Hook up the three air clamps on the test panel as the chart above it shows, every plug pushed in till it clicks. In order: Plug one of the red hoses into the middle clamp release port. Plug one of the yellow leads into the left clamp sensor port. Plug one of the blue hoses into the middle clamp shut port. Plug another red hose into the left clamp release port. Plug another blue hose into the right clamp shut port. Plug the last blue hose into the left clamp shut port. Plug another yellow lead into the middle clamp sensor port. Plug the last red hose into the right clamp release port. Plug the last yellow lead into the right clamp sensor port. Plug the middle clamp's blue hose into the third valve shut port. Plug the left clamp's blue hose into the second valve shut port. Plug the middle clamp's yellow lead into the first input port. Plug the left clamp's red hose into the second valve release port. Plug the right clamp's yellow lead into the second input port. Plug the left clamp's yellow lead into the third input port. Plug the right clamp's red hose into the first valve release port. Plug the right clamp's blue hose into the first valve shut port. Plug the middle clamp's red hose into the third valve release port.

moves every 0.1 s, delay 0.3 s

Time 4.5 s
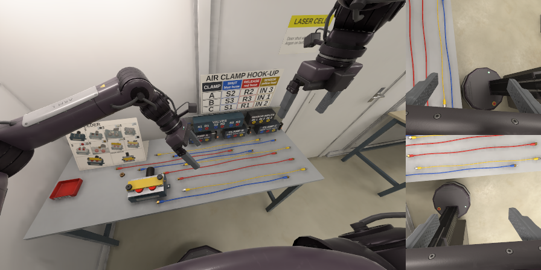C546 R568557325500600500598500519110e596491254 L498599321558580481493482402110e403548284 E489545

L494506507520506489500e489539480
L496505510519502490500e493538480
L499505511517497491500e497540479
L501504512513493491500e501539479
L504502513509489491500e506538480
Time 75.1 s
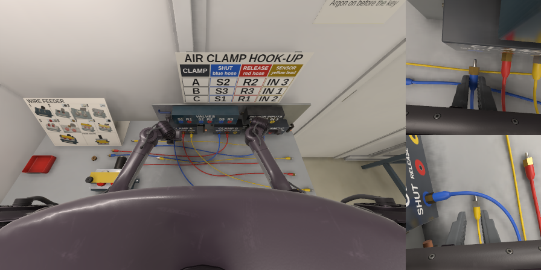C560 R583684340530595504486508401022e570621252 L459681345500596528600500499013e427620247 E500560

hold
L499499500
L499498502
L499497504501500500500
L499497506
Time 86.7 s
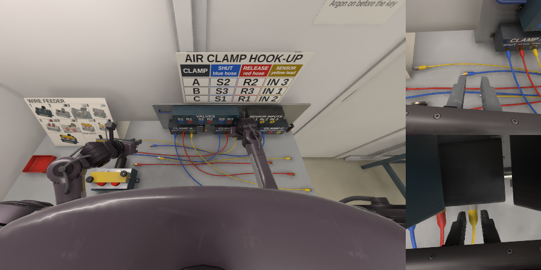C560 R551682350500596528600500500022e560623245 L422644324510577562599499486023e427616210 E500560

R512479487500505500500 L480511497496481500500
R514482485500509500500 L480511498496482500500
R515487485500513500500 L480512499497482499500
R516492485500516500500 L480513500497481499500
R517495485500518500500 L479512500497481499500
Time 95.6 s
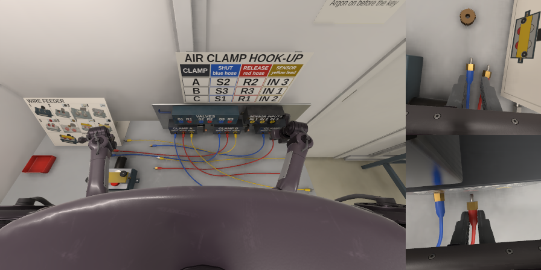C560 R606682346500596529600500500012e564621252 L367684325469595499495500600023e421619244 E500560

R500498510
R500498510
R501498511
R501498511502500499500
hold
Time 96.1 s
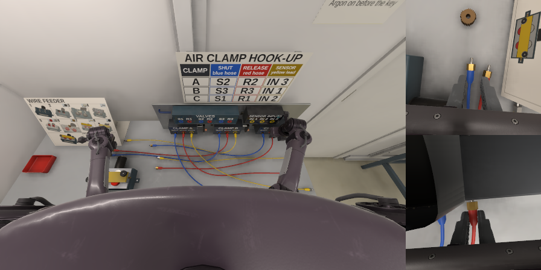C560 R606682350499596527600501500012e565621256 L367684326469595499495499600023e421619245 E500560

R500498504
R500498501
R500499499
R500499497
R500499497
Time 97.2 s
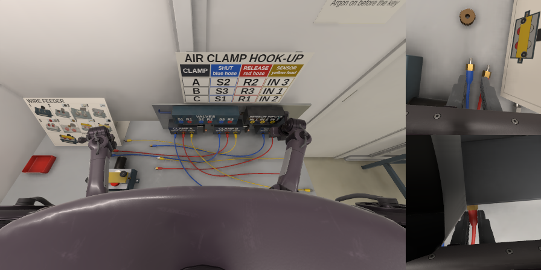C560 R606682350500596529600500500012e565621254 L367684325469595499495500600023e421619243 E500560

hold
R500499499
hold
R500499498
R501496497
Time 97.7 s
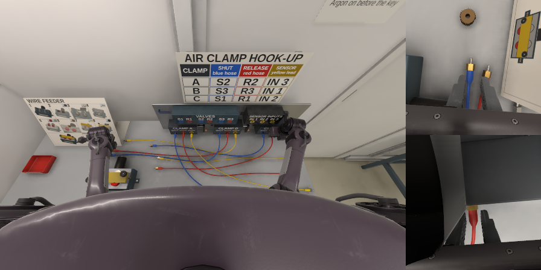C560 R606682350500596528600500500022e566621255 L367684325469595499495500600023e421619243 E500560

R502492495
R504486492
R506481489500501500500
R507480487500504500500
R507481487500508501500
R506486488500512501500
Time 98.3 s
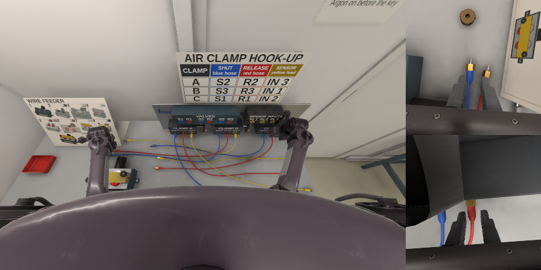C560 R607678348500596529600500500022e564621254 L367684325469595499495500600023e421619243 E500560

R507492488500515500500
R507495489500517500500
R507495489500518500500
R506496489500518500500
R507497489500518500500
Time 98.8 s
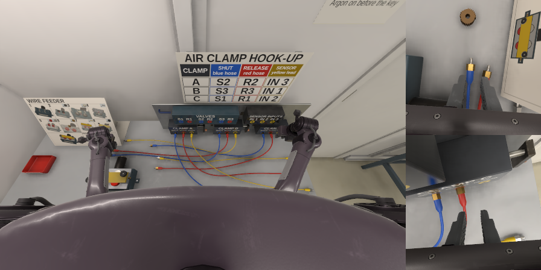C560 R611670342505596528598500482022e561622250 L367684325469595499495500600023e421619244 E500560

R507498489500518500500
R508498489500518500500
R508499489501518500500
R508500488500518500500
R508499488500518500500
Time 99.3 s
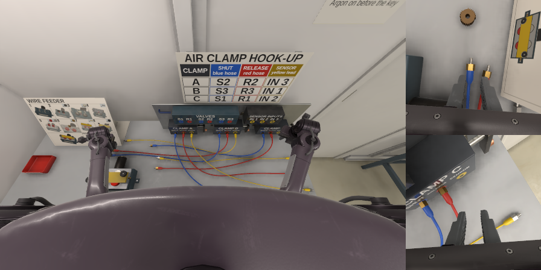C560 R614668337514596525586500450022e563623244 L367684325469595499495500600023e421619244 E500560

R508499488500518500500
R507501489500518500500
R508502489500518499500
R508502489500518500500
R508502490500517500500
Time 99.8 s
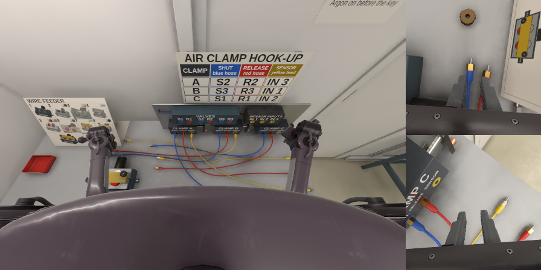C560 R618668331522596519564501423022e568623239 L367684325469595499495500600023e421619244 E500560

R507504490500517500500
R507504490500518500500
R507506490500517500500
R507509490500515500500
R507515491500513500500
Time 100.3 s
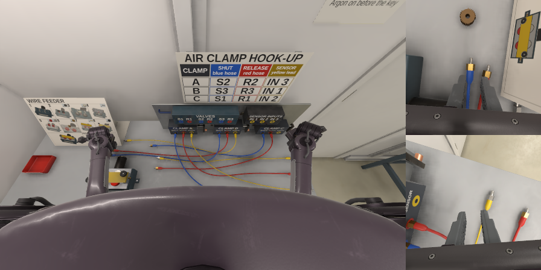C560 R622669325527596510534500406022e573622237 L367684325469595499495500600023e421619244 E500560

R507520491500511500500
R506522492500509500500
R504521493500507500500
R503516494500504500500
R503509496501502500500
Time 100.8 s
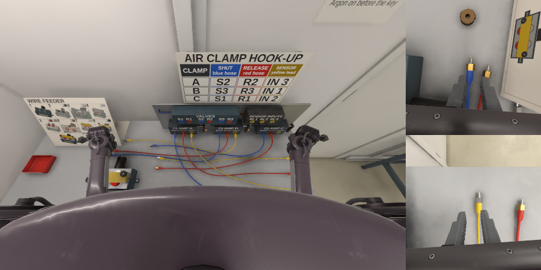C560 R627678320529596502506500400022e575621238 L367684325469595499495500600023e420619244 E500560

R502503498
R500501499
hold
hold
R499506499499500500500
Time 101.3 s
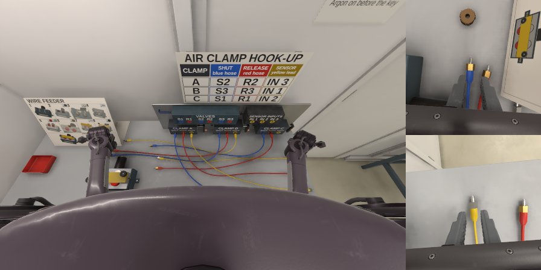C560 R628684318529596500500501400022e573622238 L367684325469595499495500600023e421619244 E500560

R499513499
R499518499
R499519499
R499514499500501499500
R500507499
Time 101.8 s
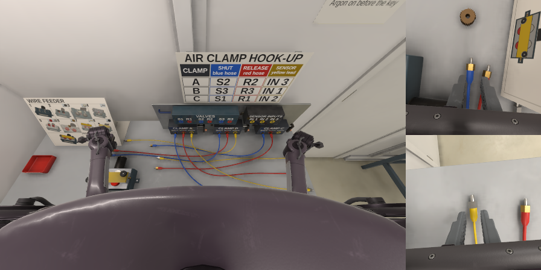C560 R628688319529596499500500400022e572622240 L367684325469595499495500600023e421619244 E500560

hold
R500501499
R500501499500499500478
hold
hold
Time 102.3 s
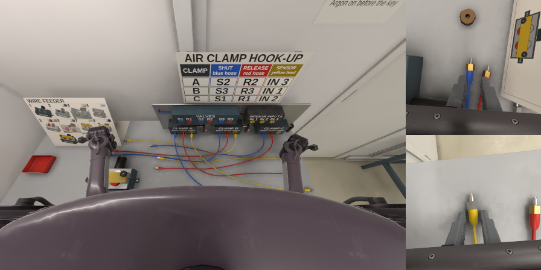C560 R627694319530595499499499400022e572622241 L367684325469595499495500600023e421619244 E500560

hold
hold
hold
hold
hold
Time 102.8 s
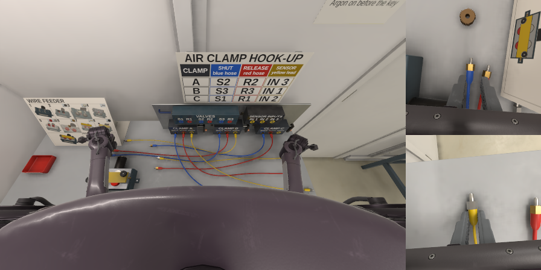C560 R627694319530595499500499400012e572622241 L367684325469595499495500600023e421619244 E500560

hold
R501497498
R501492498500498500500
R500484499500495500500
R500478499500492501500
R500476500500489501500
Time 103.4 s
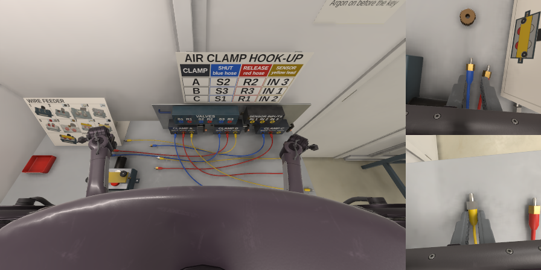C560 R627692318530595500501499400012e572622240 L367684325469595499495500600023e420619244 E500560

R499478501500487500500
R498482503500485500500
R497486505500483500500
R496488506500482500500
R496489506500482500500
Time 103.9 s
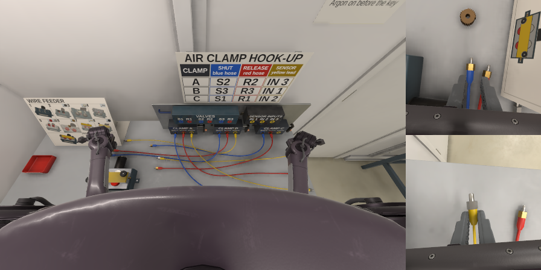C560 R627682319529596505519499402012e572622236 L367684325469595499495500600023e421619244 E500560

R496491506500482501500
R497492506501482501500
R496494507501483500500
R496495508500483500500
R496497509500482500500
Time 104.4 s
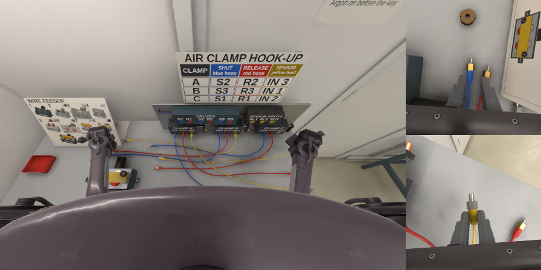C560 R625676323525596514551500414012e569623235 L367684325469595499495500600023e421619244 E500560

R496498509500482500500
R496498510500482500500
R495499509500482501500
R495501509500483501500
R496502508500483500500
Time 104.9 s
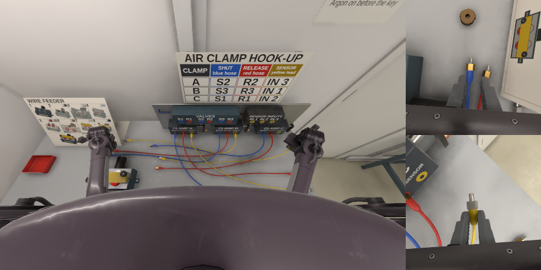C560 R622674328519596522577500436012e565623238 L367684325469595499495500600023e421619244 E500560

R497503508500482500500
R497505508500482500500e505498512
R497505508500483500500e507497512
R498505508500484501500e507497512
R498506510500485501500e508497514
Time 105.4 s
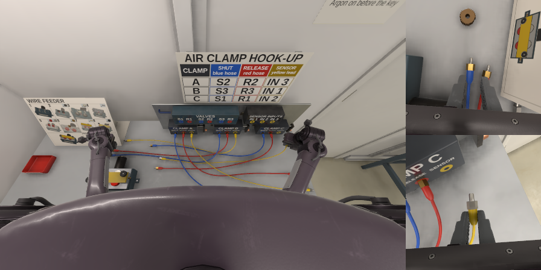C560 R620675333510596527594500466012e563623245 L367684325469595499495500600023e421619244 E500560

R499507512500487500500
R499508513500490500500
R500507513501493500500
R500505509501496500500
R501503506
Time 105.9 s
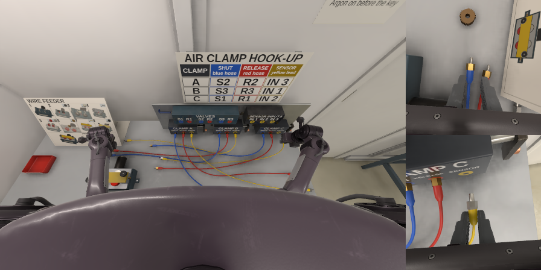C560 R619679340501596528600500494012e567621251 L367684325469595499495500600023e421619244 E500560

R500501502500499500500
hold
hold
hold
hold
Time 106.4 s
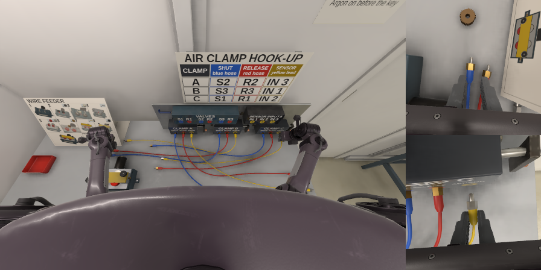C560 R619682344500596528600501499012e570620254 L367684325469595499495500600023e420619244 E500560

R500499502
R500499506
R500499508500500499500
R500499508
R500499507
R499499506
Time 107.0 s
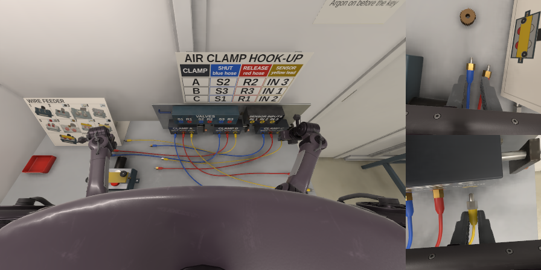C560 R619682345500596528600501499012e571620256 L367684325469595499495500600023e421619244 E500560

R500498508
R501498510
R501498510
R501498511
hold
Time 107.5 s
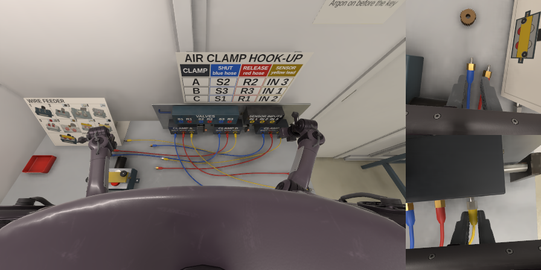C560 R618682349500596527600500499012e573618259 L367684326469595499495499600023e421619244 E500560

hold
R501498504
R501498501
R500499499
R500499497
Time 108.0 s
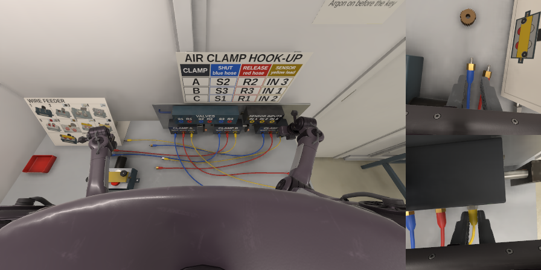C560 R619682351500597526600500500012e574618261 L367684326469595499495499600023e421619245 E500560

R500499497
R500499497
hold
hold
R500499498 L498505496
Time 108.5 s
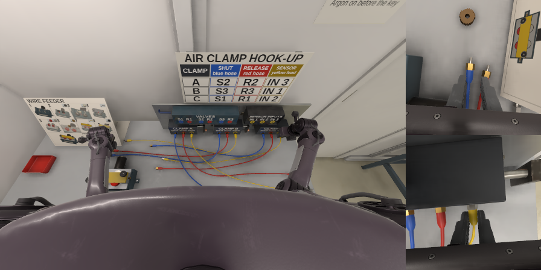C560 R619682349500596528600500499012e573618258 L367684325469595499495500600023e420619243 E500560

R500499499 L496512494500500499500
L497518495
R500499499 L499519497
L500514498
L500507499
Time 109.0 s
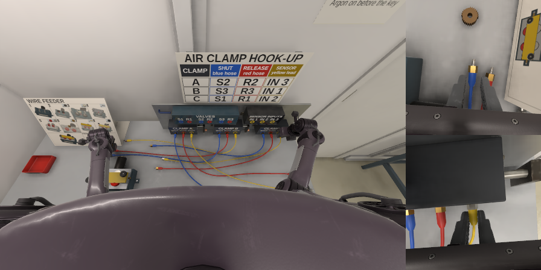C560 R618682350500596528600500499012e573618258 L366688324470595499495500600023e421619244 E500560

L500503499
hold
L500501499
R500499499500500500510 L500501499500500500477
hold
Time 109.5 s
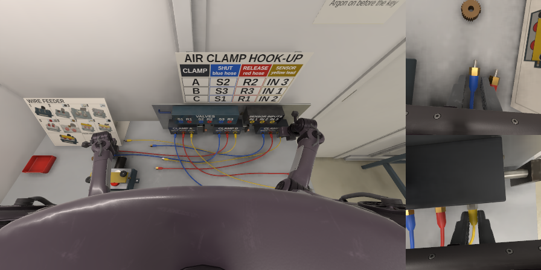C560 R618682350500596528600500500012e573618258 L365693324470595499495500600023e421619245 E500560

hold
hold
hold
hold
hold
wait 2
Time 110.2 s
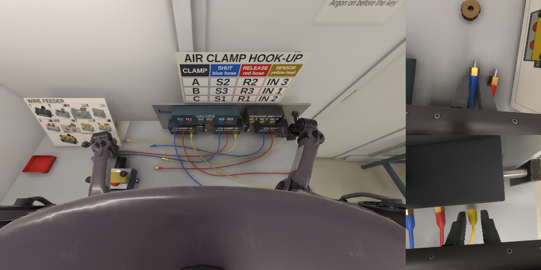C560 R618682350500596528600500500022e573618259 L365693324469595499495500600013e421619245 E500560

hold
hold
R499499499
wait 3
R499495498 L500497499
R499490496500501500500 L500492499500501500500
R498485491500503500500 L501483499500502500500
R497482484500507500500 L505475498500503500500
R495483476500511500500 L513470499500506500500
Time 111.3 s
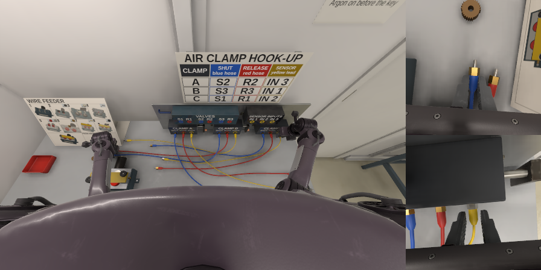C560 R618681350500596528600500500022e573618258 L365693324469595499495500600012e421619245 E500560

R493485469501515500500 L522468500500508500500
R491488466501517500500 L532468501500510500500
R491490464500518500500 L539469503499513500500
R491491464500519500500 L543469503499514500500
R491492464500519500500 L545469503500514499500
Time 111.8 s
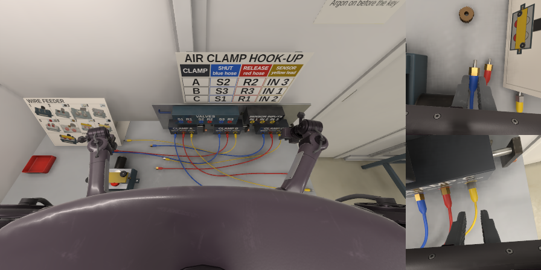C560 R616673340505596528599500483022e564622250 L371680324469595502504500600012e422620239 E500560

R491495463500519500500 L545470503500514499500
R491497463500519500500 L545470503500514500500
R491499462500518500500 L545471503500514500500e505501499
R491500462500518500500 L545473503500514499500
R491500462500519500500 L547479503499514499500
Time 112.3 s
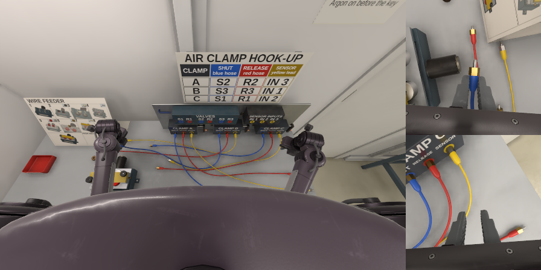C560 R611668320515596525586499449022e555623230 L394663326471595509530500595012e425621232 E500560

R491501462500519500500 L550485504499514500500
R491502463501518500500 L552492504500514500500
R491504463501518500500 L553497504500514499500
R492507463500519500500 L554499504500514499500
R493510465500519500500 L554499505500514499500
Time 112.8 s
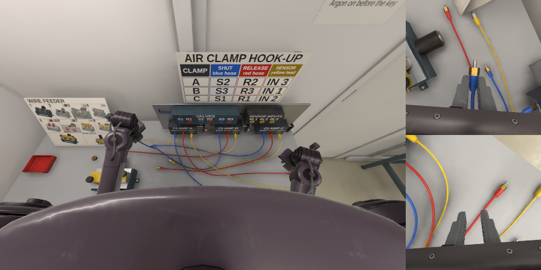C560 R606668300523595518563499422022e555618208 L420650328474595516554501584012e426621232 E500560

R492513466500519500500 L555500504500514499500
R492514467500519500500 L555500504500515499500
R493515468500518500500 L554500504500515499500
R493516470500516499500 L554499504500514499500
R494517477500513499500 L554499504500514499500
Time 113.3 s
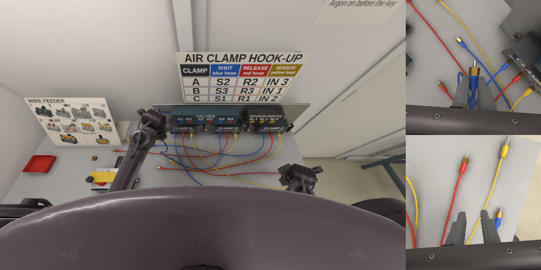C560 R601672281529595510531500405022e560607190 L450649331480595522575500567012e426621239 E500560

R497517485500509500500 L554499504500515500500
R498513492500506500500 L554500505500515500500
R499509497e502502502 L553500505500514499500
R500504499e503501501 L553499504500514499500
Re501501501 L554498504501515499500
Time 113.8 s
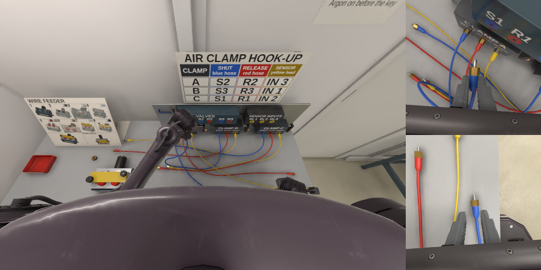C560 R598682267531595501503500400022e561602185 L483649334487595527591501540012e436621254 E500560

L553499504501515499500
L550500505500514499500
L542501507500512499500
L533503510500510499500
L520506512500507499500
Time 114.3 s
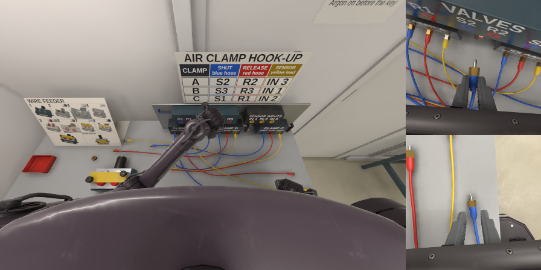C560 R598684267531595501501500400022e561602184 L509649337494595530599501517012e447619262 E500560

L509506512500504499500
L502505509
L499503506500501500500
hold
R499500499 L499500500
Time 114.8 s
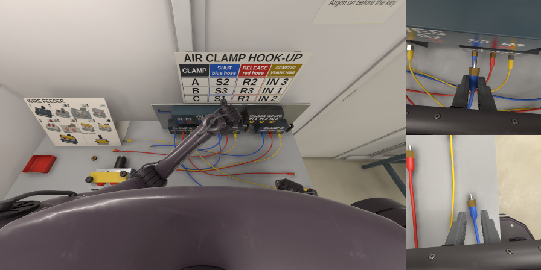C560 R597684266531595501502500400022e561602184 L525652343500596530600500500012e457615269 E500560

hold
L499499499
hold
R499499499
L497499499
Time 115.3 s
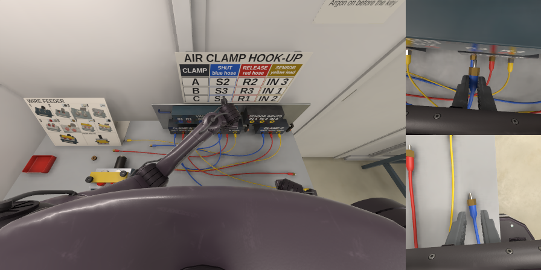C560 R597684266531595501502500400022e561602184 L526653345500596530600500499012e458614270 E500560

hold
hold
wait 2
Le501497504
hold
L498499499e502496507
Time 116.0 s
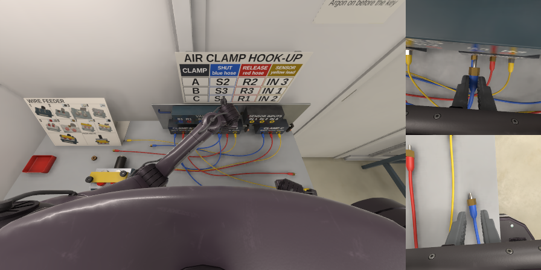C560 R597684266531595501502500400022e561602184 L525653345500596530600500499012e458614270 E500560

Le504495508
Le504494509
Le504494509
Le504493510
Le504492511
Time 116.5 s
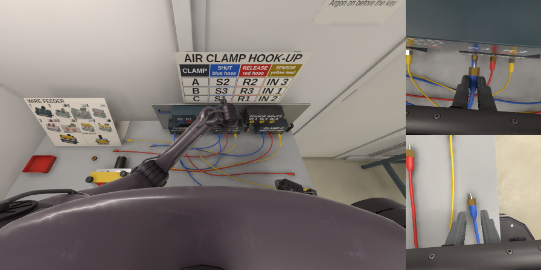C560 R597684266531595501502500400022e561602184 L525653345500595530600500499012e458612273 E500560

Le504492511
L499498502499500499500
L500497505498500499500
L500497507
L500498507
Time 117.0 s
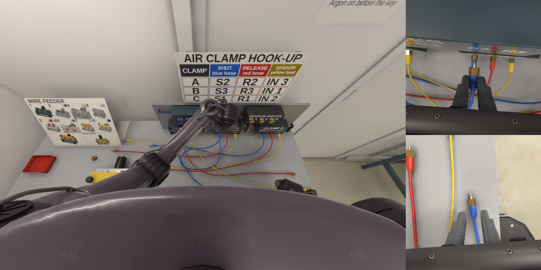C560 R597684266531595501502500400022e561602184 L525653345500595530600500499012e460609278 E500560

L499499507
L498498507
L498498507500499500500
L498498509
L498497510
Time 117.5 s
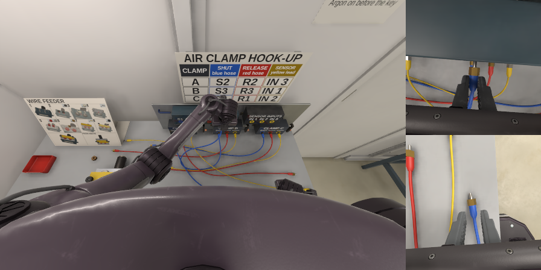C560 R597684266531595501502500400022e561602184 L525652349501596528600500499012e461606281 E500560

L498497510
L498497510
L498498507
L498498503
L498498500
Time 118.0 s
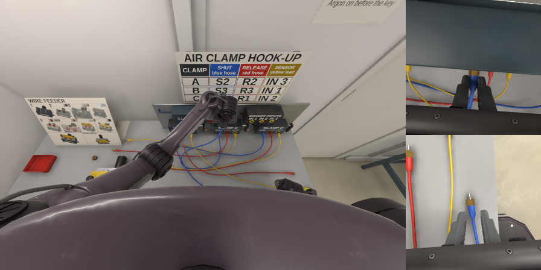C560 R597684267531595501502500400022e561603186 L525652352500596526600500499012e463604284 E500560

L498499498
L498499496
L498499495
hold
hold
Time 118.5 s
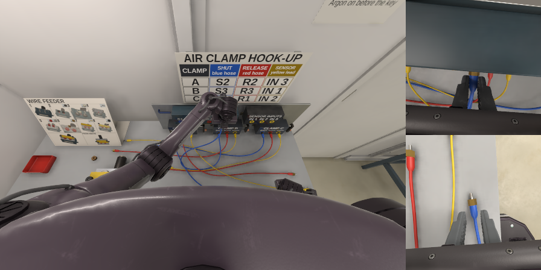C560 R597684266531595501502500400022e561602184 L525652351501596528600499500012e461605282 E500560

R500504497500497500500 L498499497
R501510497500494501500 L498499498
R501516498500495501500 L498499499
R500519500500497500500
R500515500
